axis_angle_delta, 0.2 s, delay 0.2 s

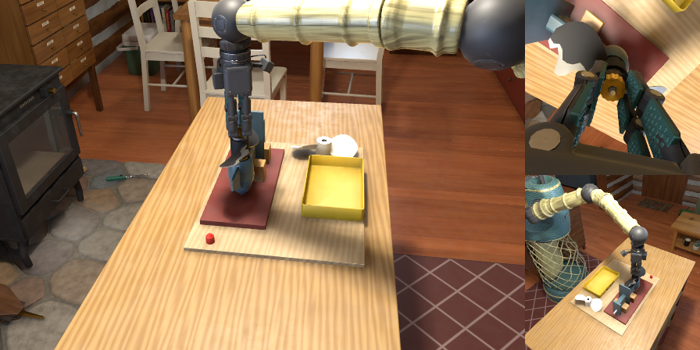R 922 -520 207, 0 0 -100, -3 100 0, 25. Camera 1005 481 720, -11 -83 -54, -99 14 -2

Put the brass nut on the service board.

position: 0.0 0.1 0.0; rotation: 0.00 0.00 1.00 48.4; gripper: 0.0
